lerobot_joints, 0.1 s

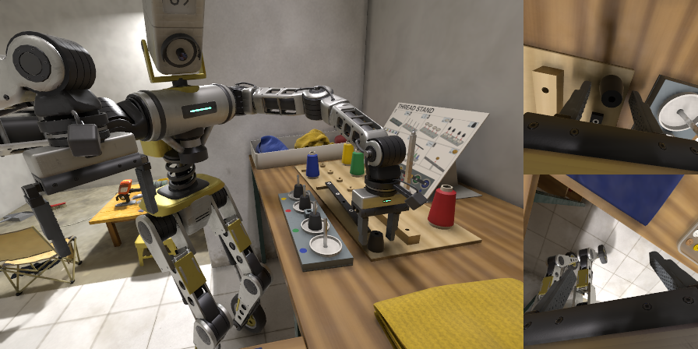R joints 145 84 -127 125 -75 102 -139, 310 -347 1037, 0 0 -100, 0 -100 0, 110. L joints 88 9 -111 50 -78 73 -5, 570 87 841, 0 0 -100, -70 -71 1, 58. Torso joints 397. Base. Camera 681 -445 1208, -60 72 -35, 79 61 -9
{"right_j1.pos": 145.2, "right_j2.pos": 84.3, "right_j3.pos": -126.7, "right_j4.pos": 125.4, "right_j5.pos": -75.3, "right_j6.pos": 102.1, "right_j7.pos": -139.0, "right_grip.pos": 100, "left_j1.pos": 87.8, "left_j2.pos": 9.0, "left_j3.pos": -110.6, "left_j4.pos": 50.5, "left_j5.pos": -77.7, "left_j6.pos": 72.6, "left_j7.pos": -4.7, "left_grip.pos": 53, "t1.pos": 396.8, "forward.pos": 0.0, "left.pos": 0.0, "turn_left.pos": 0.0}

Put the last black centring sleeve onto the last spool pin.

{"right_j1.pos": 145.2, "right_j2.pos": 84.3, "right_j3.pos": -126.7, "right_j4.pos": 125.4, "right_j5.pos": -75.3, "right_j6.pos": 102.1, "right_j7.pos": -139.0, "right_grip.pos": 100, "left_j1.pos": 87.1, "left_j2.pos": 8.8, "left_j3.pos": -110.7, "left_j4.pos": 50.0, "left_j5.pos": -78.0, "left_j6.pos": 71.9, "left_j7.pos": -5.0, "left_grip.pos": 53, "t1.pos": 396.8, "forward.pos": -0.1, "left.pos": 0.0, "turn_left.pos": 0.0}
